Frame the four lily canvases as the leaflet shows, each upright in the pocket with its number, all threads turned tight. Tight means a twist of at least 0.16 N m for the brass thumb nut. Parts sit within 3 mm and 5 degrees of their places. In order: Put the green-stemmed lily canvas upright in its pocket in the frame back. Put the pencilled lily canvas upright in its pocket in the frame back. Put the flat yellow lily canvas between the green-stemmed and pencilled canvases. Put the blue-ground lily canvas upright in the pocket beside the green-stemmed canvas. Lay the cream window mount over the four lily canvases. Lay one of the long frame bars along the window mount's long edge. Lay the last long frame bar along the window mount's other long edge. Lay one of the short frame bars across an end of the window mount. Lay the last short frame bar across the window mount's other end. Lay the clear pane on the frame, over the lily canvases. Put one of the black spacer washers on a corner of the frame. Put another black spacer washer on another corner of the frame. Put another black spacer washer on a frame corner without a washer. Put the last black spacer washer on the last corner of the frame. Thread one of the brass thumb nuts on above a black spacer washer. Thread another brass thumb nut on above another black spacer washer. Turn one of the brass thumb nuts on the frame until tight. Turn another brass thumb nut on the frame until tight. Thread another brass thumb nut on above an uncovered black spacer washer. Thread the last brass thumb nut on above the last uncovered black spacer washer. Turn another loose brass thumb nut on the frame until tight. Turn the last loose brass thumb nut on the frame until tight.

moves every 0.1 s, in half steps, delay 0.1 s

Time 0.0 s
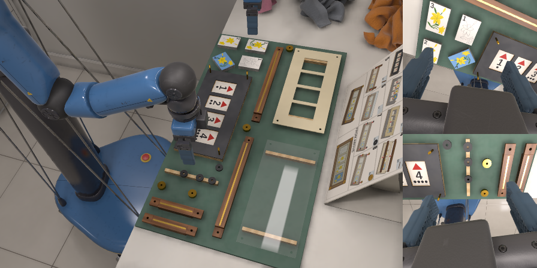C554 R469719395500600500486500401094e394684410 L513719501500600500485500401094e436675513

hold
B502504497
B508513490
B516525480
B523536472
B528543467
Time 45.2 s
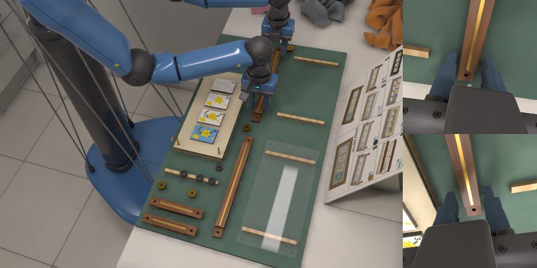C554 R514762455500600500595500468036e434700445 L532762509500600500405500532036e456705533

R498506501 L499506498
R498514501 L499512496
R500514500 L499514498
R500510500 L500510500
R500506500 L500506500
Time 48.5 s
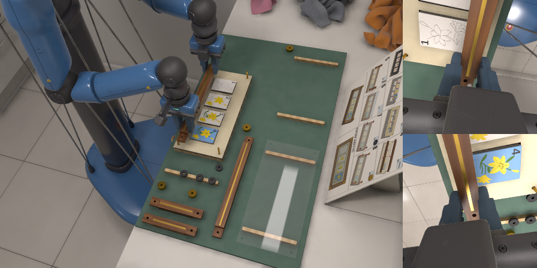C554 R460750431500600500595500468024e383708442 L478750485500600500405500532024e428709544

R496500501 L498498501
R485500506 L487500505
R476502510 L476500510
R480502508 L480502508500500500500
R487504505 L488504503
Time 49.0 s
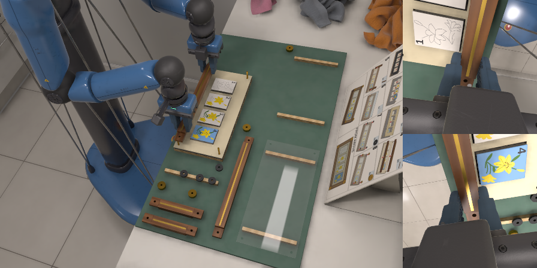C554 R456750432500600500595500468024e378708442 L475750486500600500405500532024e425709547

R496506501 L496506501
R500508500 L500508500
R500512500 L500510500
R498516501 L500514500
R498518501 L500518500
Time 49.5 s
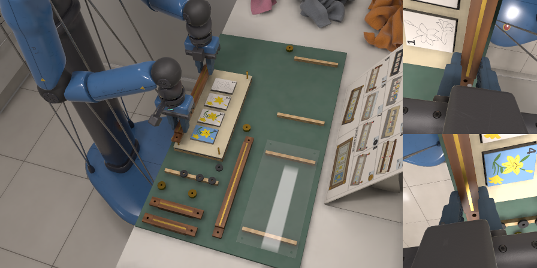C554 R456753432500600500595500468024e377707442 L474753486500600501405500532024e425709547

R500520500 L500520500
R500522500 L500522500
R500520500 L498520501
R498516501 L498516501
R498510501 L498510501
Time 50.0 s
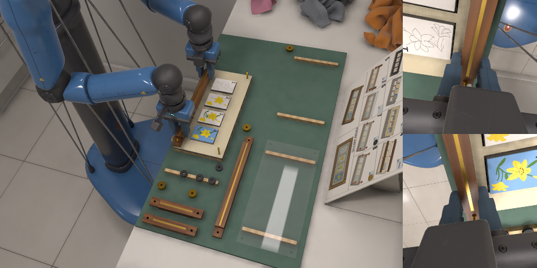C554 R455758432500600500595500468024e376707442 L474759486500600500405500532024e424709548

R498504501 L498504501
hold
hold
R498500501500500500511 L500500500500500500511
hold
hold
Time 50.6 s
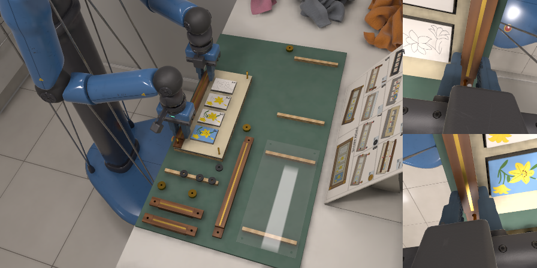C554 R455759432500600500595500468025e376707442 L474759486500600501405500532024e424709548

hold
hold
hold
R500492500 L500492500
R500480500 L500480500
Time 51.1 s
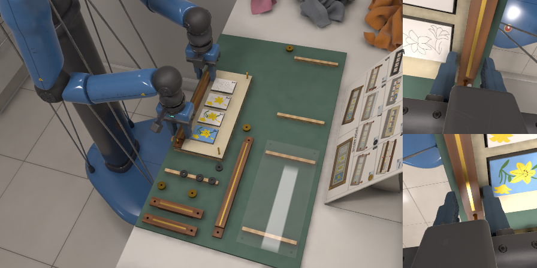C554 R455759432500600500595500468035e376707442 L474759486500600501405500532035e424709548

R500466500 L499466498
R500454500 L498454501
R500454500 L498454501
R500466500 L500466500
R500480500 L500480500
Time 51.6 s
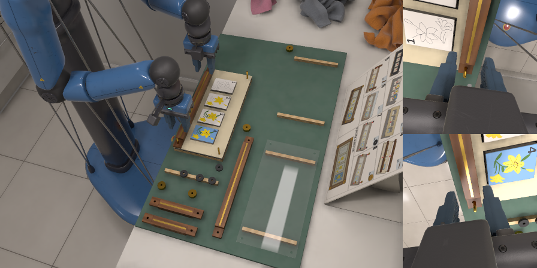C554 R455749432501600500595500468035e377707442 L473749486501600500405500532035e425709547

R500492500 L500492500
hold
hold
B500497500
B500489500
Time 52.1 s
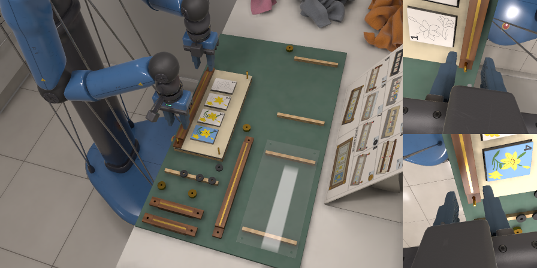C554 R455747432500600500595500468035e378707442 L473748486500600500405500532035e425709546

B500478500
B500467500
B500458500
B500453500
B500451500
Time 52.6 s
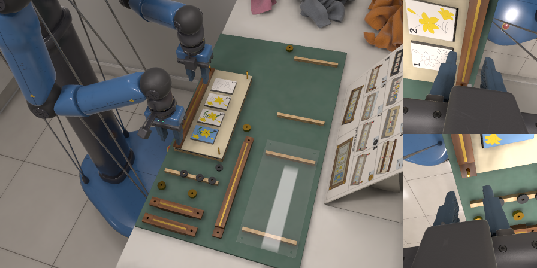C554 R449747414500600500595500468035e372707424 L467748468500600500405500532035e419709529

B500451500
B500455501
R501498502 B500462501
B500471500
B500481500
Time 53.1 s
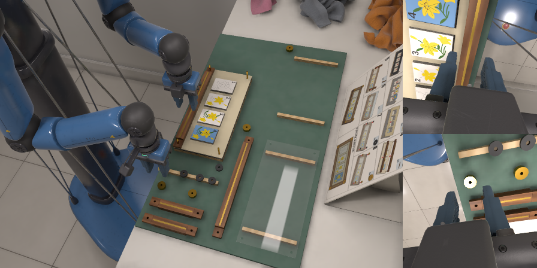C554 R441747392500600501595500468035e364707402 L460747446501600501405500532035e412709507

B500492500
hold
hold
R517502493 L517502493 B500500500
R535506475 L535504475
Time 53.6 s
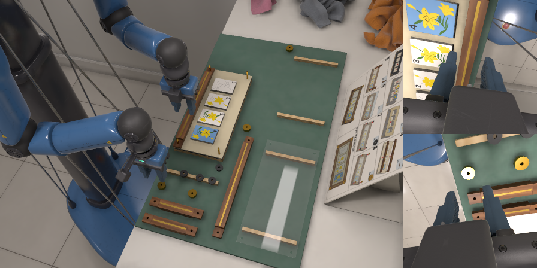C554 R443748390500600500595500468035e365708400 L462748444500600500405500532035e412709504

R559510459 L557508460
R577512450 L577512450
R589512448 L591514447
R594514445 L594514445498500501500
R594514443 L594514445
